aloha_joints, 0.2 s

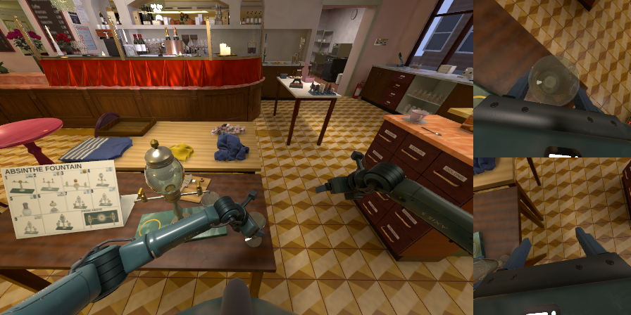R joints 29 61 -33 107 -130 64 28, 531 -349 997, 58 5 -81, 9 -100 0, 89. L joints 40 14 -67 87 -140 60 2, 466 -68 867, 28 -47 -84, -86 -51 0, 72. Torso joints 496. Base. Head 0 36. Camera 117 0 1440, 81 0 -59, 0 -100 0
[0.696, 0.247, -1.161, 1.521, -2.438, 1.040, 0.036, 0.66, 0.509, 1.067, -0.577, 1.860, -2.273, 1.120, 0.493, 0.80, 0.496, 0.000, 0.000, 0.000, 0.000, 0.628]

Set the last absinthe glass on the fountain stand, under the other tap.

[0.705, 0.251, -1.156, 1.541, -2.433, 1.060, 0.045, 0.60, 0.508, 1.067, -0.577, 1.861, -2.273, 1.120, 0.494, 0.80, 0.496, 0.000, 0.000, 0.000, -0.001, 0.629]
